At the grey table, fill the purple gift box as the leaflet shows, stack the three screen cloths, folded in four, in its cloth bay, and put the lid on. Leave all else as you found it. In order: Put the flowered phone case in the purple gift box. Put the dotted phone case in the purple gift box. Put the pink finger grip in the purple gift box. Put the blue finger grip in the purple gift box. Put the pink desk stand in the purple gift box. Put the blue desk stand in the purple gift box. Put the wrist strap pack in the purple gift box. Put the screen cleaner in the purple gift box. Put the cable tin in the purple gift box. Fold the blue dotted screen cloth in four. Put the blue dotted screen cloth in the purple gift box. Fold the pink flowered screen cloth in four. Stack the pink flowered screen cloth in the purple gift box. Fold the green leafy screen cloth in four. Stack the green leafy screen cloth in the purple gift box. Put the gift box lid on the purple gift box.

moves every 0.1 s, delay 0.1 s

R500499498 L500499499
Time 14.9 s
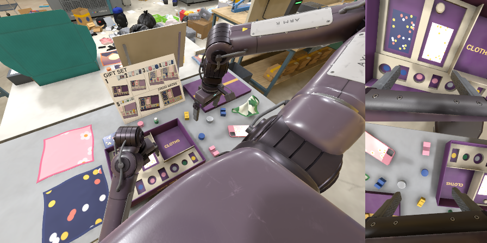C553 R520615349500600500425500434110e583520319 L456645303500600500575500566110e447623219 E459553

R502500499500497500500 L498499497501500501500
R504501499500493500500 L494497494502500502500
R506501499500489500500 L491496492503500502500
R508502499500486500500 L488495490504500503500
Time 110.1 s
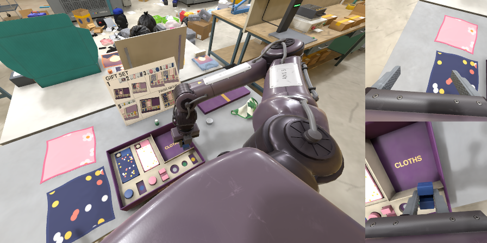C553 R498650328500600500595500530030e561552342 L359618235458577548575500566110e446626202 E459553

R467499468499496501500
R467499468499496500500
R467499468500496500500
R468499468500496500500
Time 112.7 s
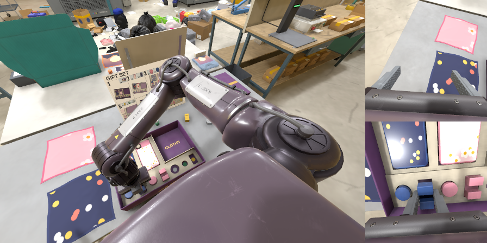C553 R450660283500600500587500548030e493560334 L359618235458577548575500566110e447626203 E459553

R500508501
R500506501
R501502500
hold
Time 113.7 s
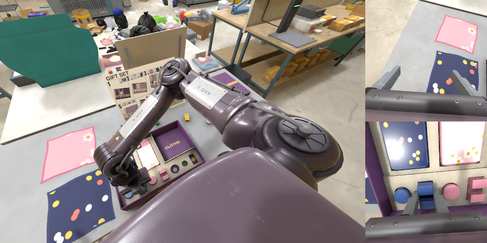C553 R450663283500600500587500548030e493561334 L359618235458577548575500566110e447626203 E459553

R501502500
R501502500
R501502499
R502502499
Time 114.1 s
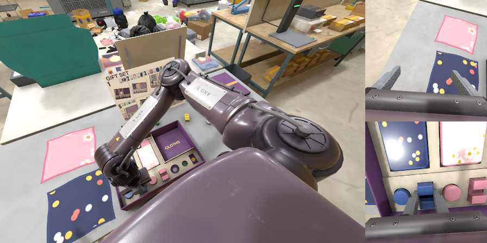C553 R450664283500600500587500548030e493562334 L359618235458577548575500566110e447626203 E459553

R502502499
R501499500
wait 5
R502500499500500500507
hold
R502499500
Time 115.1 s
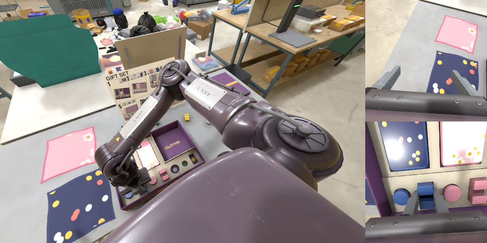C553 R450664283500600500587500548030e493562334 L359618235458577548575500566110e447626203 E459553

hold
R501499500
hold
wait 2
R501489500
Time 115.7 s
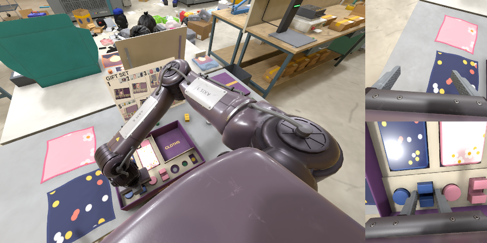C553 R450664283500600500587500548037e493562334 L359618235458577548575500566110e447626203 E459553

R502478500500500500503
R503472503
R505472508
R511480519500502500500
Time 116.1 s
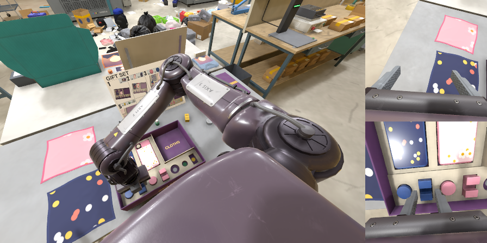C553 R450656284500600500587500548037e494558335 L359618235458577548575500566110e447626203 E459553

R517490530499504500500
R520497537499505500500
R521499539500505500500
R521500539500504500500e535491511
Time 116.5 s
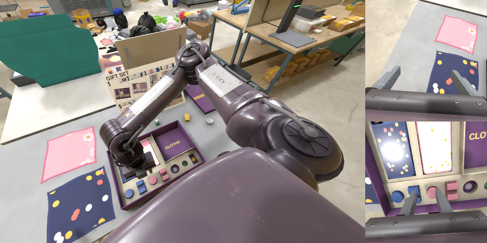C553 R455651294500600499589500545040e507553342 L359618235458577548575500566110e447626203 E459553

R521500538500504500500e535492510
R520499538501505500500
R520500539500505500503
R521500539500505500500
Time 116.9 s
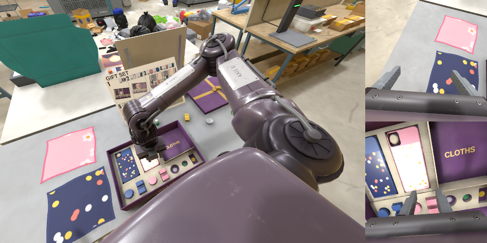C553 R465650313500600500593500538040e523550346 L359618235458577548575500566110e446626202 E459553

R521499539500505500500
R520499539501505500500
R520500539501505499500
R520500538500504499500e521497498
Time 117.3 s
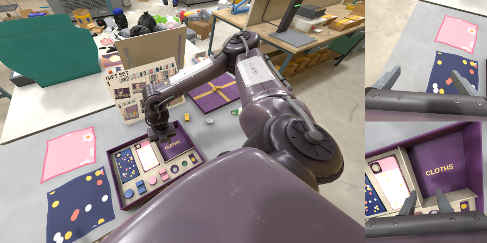C553 R473650331499600500595501530043e538549347 L359618235458577548575500566110e446626202 E459553

R520500538500504500500e519497497
R520499539501505500500e518497497 Le499499501
R520499538500505500500e515500497
R520499538500505500500e512499497 Le500498503
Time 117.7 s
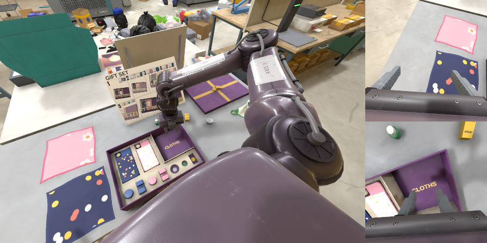C553 R482650348500600500597500524043e548548346 L359618235458577548575500566110e446626202 E459553

R520500538501505500503e511499498
R519499539501505500500
R520500538500505500500
R520499538500505500500
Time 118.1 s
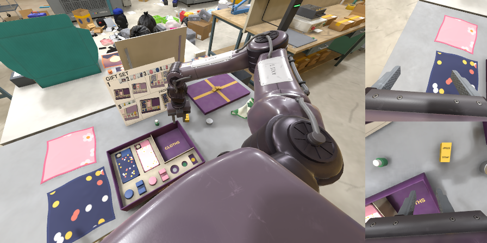C553 R491651366500600500599500516043e553548345 L359619235458577548575500566110e446626203 E459553

R519500537501504500500
R517505532501504500500
R514512526500504500500
R508520515
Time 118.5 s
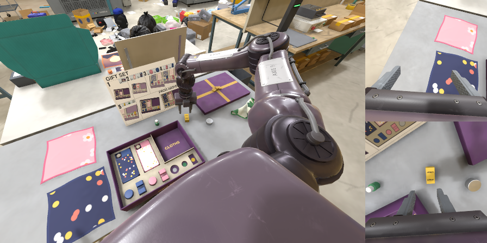C553 R499652382500600499600500509046e554549344 L359618234458577548575500566110e446626202 E459553

R502526505
R500524499
R500517498
R500508498
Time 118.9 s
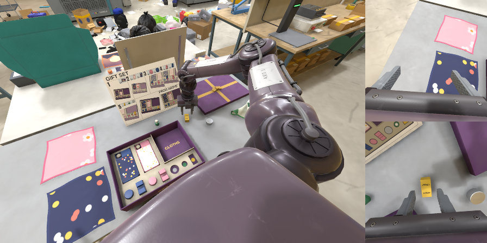C553 R501662387500600499600500507046e550554345 L359618234458577548575500566110e446626202 E459553

hold
R500499499
hold
R500500499500500500497
R500506498
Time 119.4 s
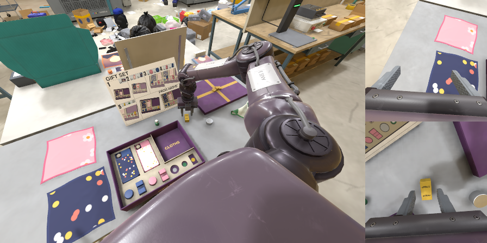C553 R501665387500600499600500507046e549555346 L359618234458577548575500566110e446626202 E459553

R500513497501500500500e491503502
R501517497e490505502
R501515498e492508501
R500509498501499500497e496508500
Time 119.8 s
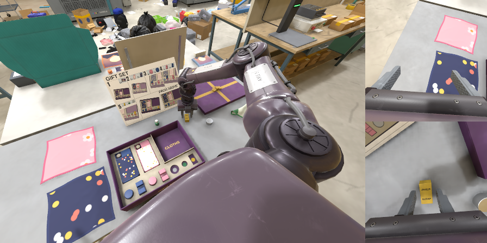C553 R501670386500600500600500507043e547556346 L359618234458577548575500566110e446626202 E459553

Re498504500
R501499498500500500497
hold
R501499499500500500497
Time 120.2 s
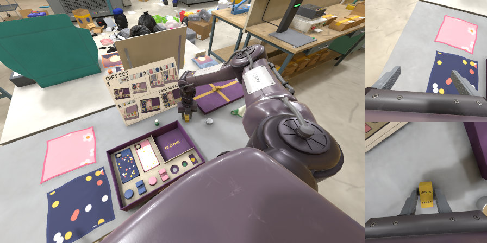C553 R501673386500600501600500508037e546558346 L359618234458577548575500566110e446626202 E459553

R500499499
hold
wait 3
R499498497
hold
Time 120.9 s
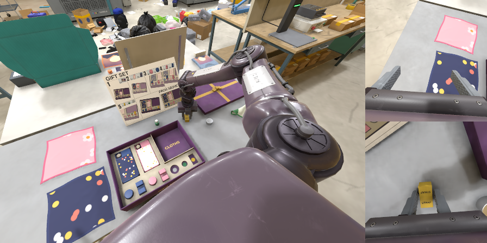C553 R502673386500600500600500508034e546558346 L359618234458577548575500566110e446626202 E459553

hold
hold
R500499499500500500497
R500499499500500500496
hold
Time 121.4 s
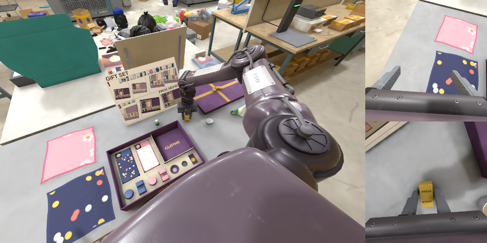C553 R501673386500600500600500508034e546558346 L359618234458577548575500566110e446626202 E459553

R500499498500500500497
hold
R500499499500500500497
hold
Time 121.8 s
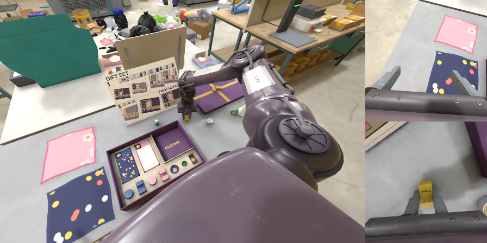C553 R501673386500600500600500508027e546558346 L359618234458577548575500566110e446626202 E459553

hold
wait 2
R501488498
R501476498
R500467499501501500500
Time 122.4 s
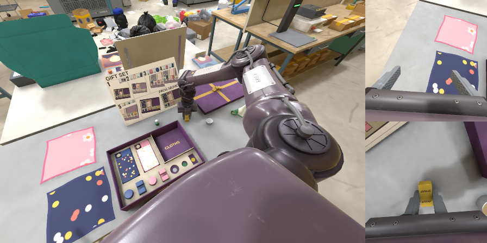C553 R501671385500600500600500508026e547557346 L359618234458577548575500566110e446626202 E459553

R500462499
R500460496
R501463490
R503476477500497499500e514489495
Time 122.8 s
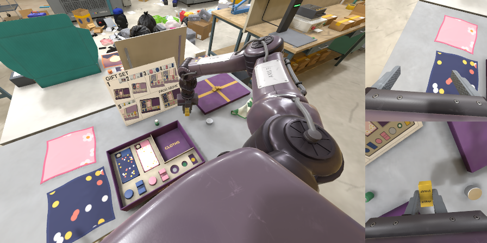C553 R501658386500600501600500507026e554551345 L359618234458577548575500566110e446626202 E459553

R503488465500493499500e515493495
R504495457499492500500e518498493 Le499499502
R504499455499492500500
R505501454500492500500
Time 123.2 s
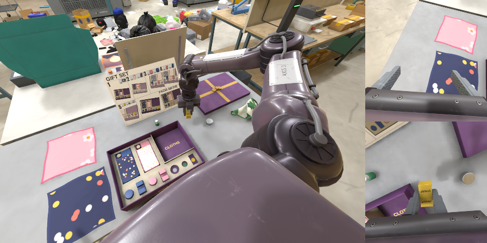C553 R503649372500600501599500515026e562547342 L359619234458577548575500566110e446626203 E459553

R504499454500492500500
R504499453500492500500
R504499454500492500500
R504500454499492500500
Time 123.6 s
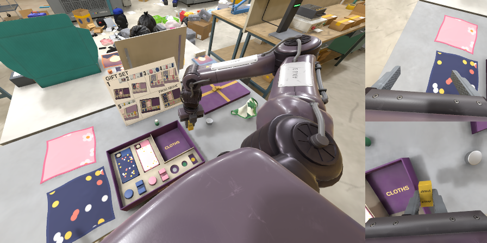C553 R504649354500600501597499526026e570549338 L359618235458577548575500566110e446626202 E459553

R504500454499492500500
R504500455500492500500
R504500455500493500500e497499502
R504502456499493500500
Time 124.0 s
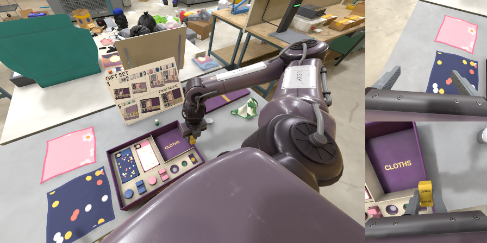C553 R506649335500600501593500538026e573550336 L359618235458577548575500566110e446626202 E459553

R504505461499492500500
R503514474
R501522487e490510505
R501523495500500500500e493511504
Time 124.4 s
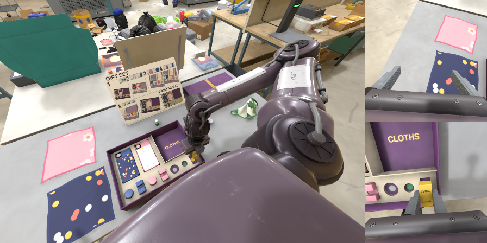C553 R508652317500600501588500548026e570551338 L359618235458577548575500566110e446626203 E459553

R500518498e496511502
R500509499
R501502499
hold
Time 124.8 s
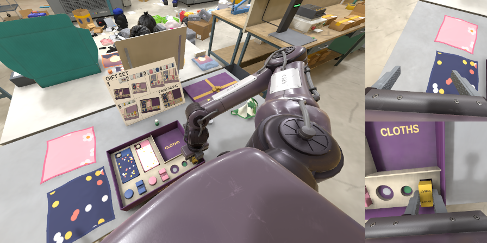C553 R508660315500600500588500548026e568555339 L359618235458577548575500566110e446626202 E459553

hold
R500502500
R501505500
R501504499
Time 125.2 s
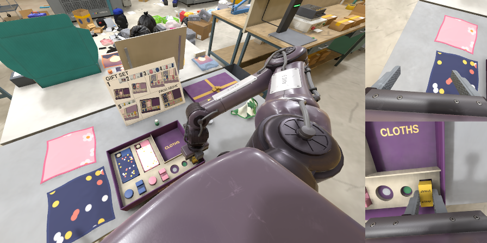C553 R508661316500600500588500548026e568556339 L359618235458577548575500566110e446626203 E459553

R500501499500499500500
hold
hold
hold
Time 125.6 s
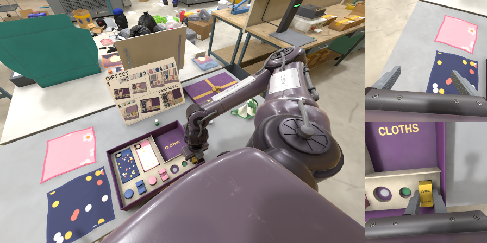C553 R508662316500600500587500549026e568556339 L359618235458577548575500566110e446626203 E459553

hold
R500501499
hold
R501502499
R501502499
R501502499
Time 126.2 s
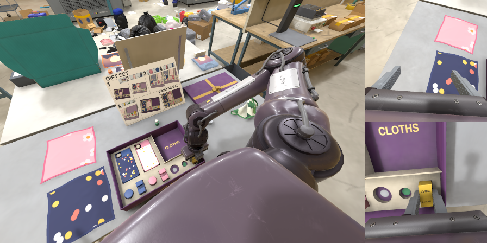C553 R508663316500600500587500549026e568556339 L359618235458577548575500566110e446626203 E459553

R500502499
R500502499
R500501499
R500501499
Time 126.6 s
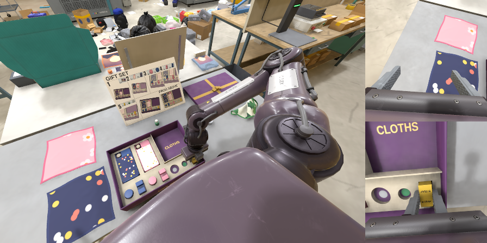C553 R508664316500600500587500549026e567557339 L359618235458577548575500566110e446626203 E459553

R500502499
R500502499
R500499499
hold
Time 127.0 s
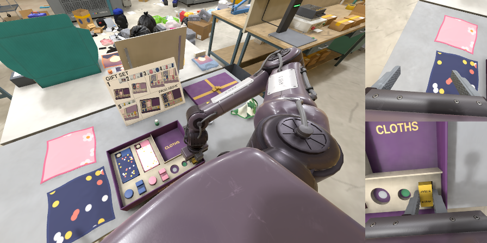C553 R508664316500600500587500549025e567557340 L359618235458577548575500566110e446626203 E459553

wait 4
R501500499500500500506
hold
R501499499
hold
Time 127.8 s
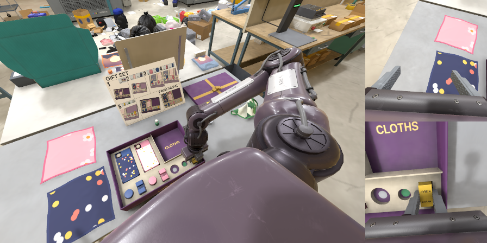C553 R508664316500600500587500549026e567557339 L359618235458577548575500566110e446626203 E459553

hold
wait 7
R500500500
hold
hold
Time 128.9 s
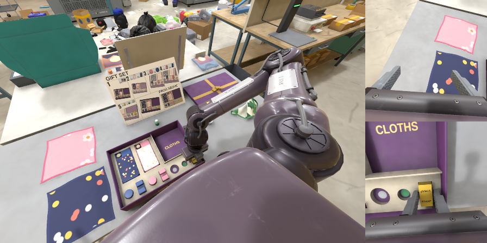C553 R508664316500600500587500549032e567557339 L359618235458577548575500566110e446626203 E459553

R500489499
R500478500
R499471502500501501500
R495470505
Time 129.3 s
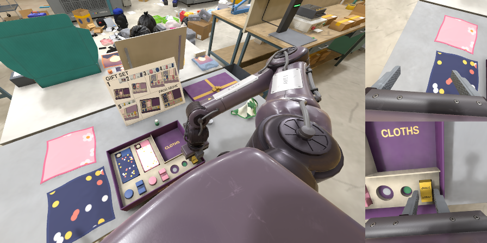C553 R508658316500600500587500549032e569555338 L359618235458577548575500566110e446626202 E459553

R486479515500502500500
R477490525500503499503
R472497531500503499500
R470499534500504500505e474495513
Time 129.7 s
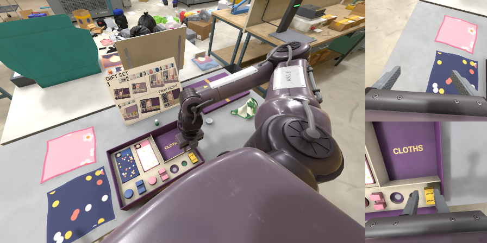C553 R500650325500600500589500546032e567553340 L359618235458577548575500566110e446626203 E459553

R471499533500504500500e472494512
R472499532500503500500
R472499532500503501500
R471499533501504501504
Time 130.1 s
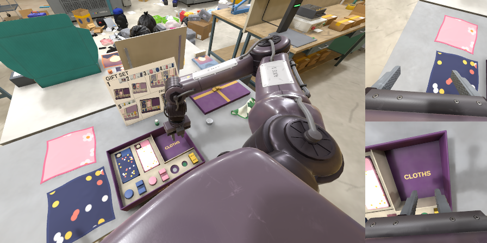C553 R487650340500600499591500541037e556551344 L359618235458577548575500566110e446626202 E459553

R471499534501504500500
R471499533500504500500
R471499533500504500500e466498504
R471499533501503500504
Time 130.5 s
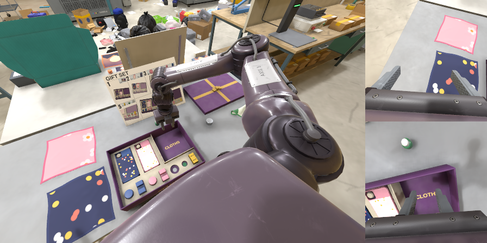C553 R474650355500600499594501535041e543551347 L359618235458577548575500566110e446626202 E459553

R471498533501503500500
R472499532500504500500
R474502530501504501500
R477507526501503501500
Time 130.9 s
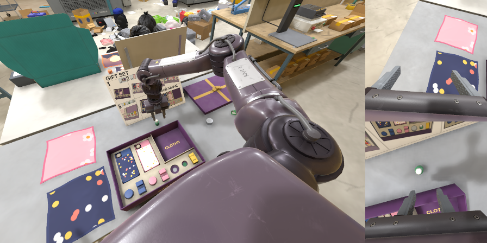C553 R461650370500600499596500530045e527551347 L359618234458577548575500566110e446626202 E459553

R486516517
R495524507
R500524501
R501518499
